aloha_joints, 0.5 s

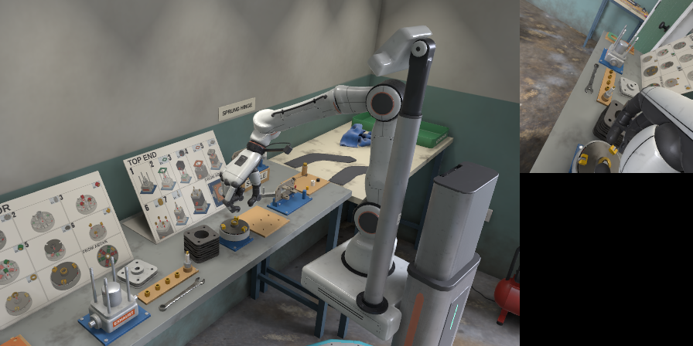R joints -14 -2 120 -120 -72 108, 420 223 133, -7 -4 -100, 3 100 -5, 19, tips 24 38 155, 24 95 156, 9 62 105, -14 58 93, -31 56 84. Torso joints 462. Base. Camera -522 1084 875, 64 -63 -43, -68 -73 5
[-0.246, -0.034, 2.096, -2.103, -1.264, 1.889, 0.14, 0.024, 0.038, 0.155, 0.024, 0.095, 0.156, 0.009, 0.062, 0.105, -0.014, 0.058, 0.093, -0.031, 0.056, 0.084, 0.462, 0.000, 0.000, 0.000]

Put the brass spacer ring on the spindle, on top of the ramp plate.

[-0.209, -0.225, 2.167, -2.090, -1.418, 2.001, 0.14, 0.024, 0.038, 0.155, 0.024, 0.095, 0.156, 0.009, 0.062, 0.105, -0.014, 0.057, 0.094, -0.030, 0.056, 0.084, 0.462, 0.000, 0.000, 0.000]
